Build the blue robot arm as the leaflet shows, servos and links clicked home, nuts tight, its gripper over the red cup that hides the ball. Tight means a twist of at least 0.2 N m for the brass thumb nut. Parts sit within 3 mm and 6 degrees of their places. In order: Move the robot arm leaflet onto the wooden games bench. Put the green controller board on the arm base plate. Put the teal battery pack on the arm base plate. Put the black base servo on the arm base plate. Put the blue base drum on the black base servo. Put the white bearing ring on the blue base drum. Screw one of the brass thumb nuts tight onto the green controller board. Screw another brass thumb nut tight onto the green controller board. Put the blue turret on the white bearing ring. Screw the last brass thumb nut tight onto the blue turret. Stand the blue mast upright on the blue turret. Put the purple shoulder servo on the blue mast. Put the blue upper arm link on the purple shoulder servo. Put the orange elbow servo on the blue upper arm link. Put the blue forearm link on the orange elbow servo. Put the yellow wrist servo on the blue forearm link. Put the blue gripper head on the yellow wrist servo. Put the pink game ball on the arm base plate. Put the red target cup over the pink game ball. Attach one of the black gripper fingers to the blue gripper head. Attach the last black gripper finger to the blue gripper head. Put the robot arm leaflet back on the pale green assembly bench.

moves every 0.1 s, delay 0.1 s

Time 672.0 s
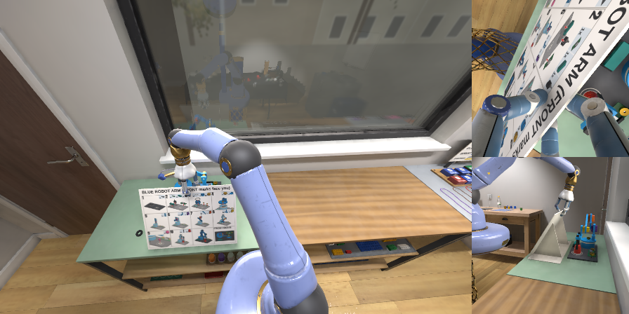C541 R448646357502597476493524597000t500488645i506502645m495502646e502563318

hold
hold
R500504501t500509495i487494491m513493490
R500502500t500490501i508506500m493505500
R501501500t500472502i531519502m473517502
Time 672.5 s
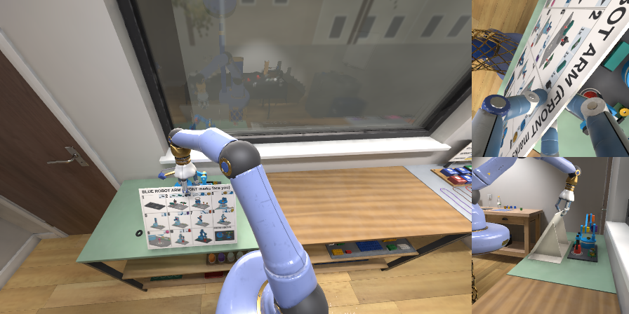C541 R448646358502597475493525597000t500487645i506502645m495502646e502564318

R501500500t500468502i537523502m462523502
R500498500t500471500i531518501m467520501
R500496500m481511499
R500491503t500493499
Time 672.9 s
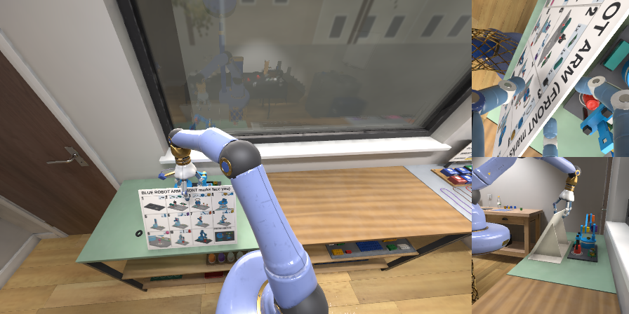C541 R448646357502597476493524597072t500455647i538522647m463521648e503563318

R500485507
R500476510
R499469512
R499465510
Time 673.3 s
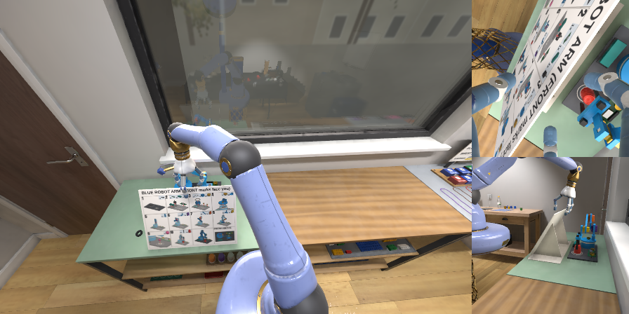C541 R448639360502597476493524597088t500448646i545526647m455526647e503563318

R500465507
R500468503
R500473501
R500479500
